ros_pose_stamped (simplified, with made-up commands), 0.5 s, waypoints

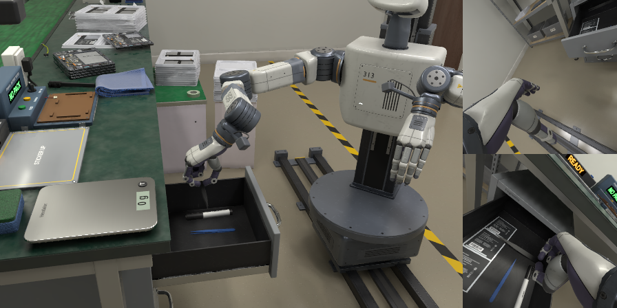R 710 -298 607, 2 -3 -100, 67 -74 4, 0, tips 17 35 107, 19 54 108, 6 44 67, -10 42 60, -22 40 54. L 462 148 686, 0 0 -100, -100 0 0, 96, tips 15 12 123, 21 -106 124, 4 -106 125, -13 -107 122, -28 -104 102. Base. Camera 1487 265 1236, -75 -45 -48, -52 85 1
right_pose: {position: {x: 0.7098, y: -0.2984, z: 0.6069}, orientation: {x: 0.932, y: 0.361, z: 0.005, w: 0.019}}
right_gripper: {position: 0.0000}
right_thumb: {thumb_x: 0.0174, thumb_y: 0.0345, thumb_z: 0.1065}
right_index: {index_x: 0.0188, index_y: 0.0540, index_z: 0.1083}
right_middle: {middle_x: 0.0063, middle_y: 0.0440, middle_z: 0.0674}
right_ring: {ring_x: -0.0097, ring_y: 0.0416, ring_z: 0.0603}
right_little: {little_x: -0.0218, little_y: 0.0403, little_z: 0.0545}
left_pose: {position: {x: 0.4615, y: 0.1476, z: 0.6859}, orientation: {x: 0.708, y: -0.707, z: 0.001, w: 0.000}}
left_gripper: {position: 0.0960}
left_thumb: {thumb_x: 0.0150, thumb_y: 0.0120, thumb_z: 0.1231}
left_index: {index_x: 0.0211, index_y: -0.1056, index_z: 0.1242}
left_middle: {middle_x: 0.0040, middle_y: -0.1062, middle_z: 0.1253}
left_ring: {ring_x: -0.0126, ring_y: -0.1069, ring_z: 0.1215}
left_little: {little_x: -0.0281, little_y: -0.1044, little_z: 0.1022}
base: {forward: 0.0000, left: 0.0000, turn_left: 0.000}

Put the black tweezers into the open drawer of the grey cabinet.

right_pose: {position: {x: 0.7495, y: -0.3428, z: 0.5121}, orientation: {x: 0.932, y: 0.361, z: 0.006, w: 0.020}}
right_thumb: {thumb_x: 0.0181, thumb_y: 0.0364, thumb_z: 0.1055}
right_index: {index_x: 0.0192, index_y: 0.0508, index_z: 0.1066}
right_middle: {middle_x: 0.0062, middle_y: 0.0443, middle_z: 0.0671}
right_ring: {ring_x: -0.0099, ring_y: 0.0411, ring_z: 0.0599}
right_little: {little_x: -0.0212, little_y: 0.0403, little_z: 0.0536}
left_pose: {position: {x: 0.4613, y: 0.1476, z: 0.6851}, orientation: {x: 0.708, y: -0.707, z: 0.000, w: 0.000}}
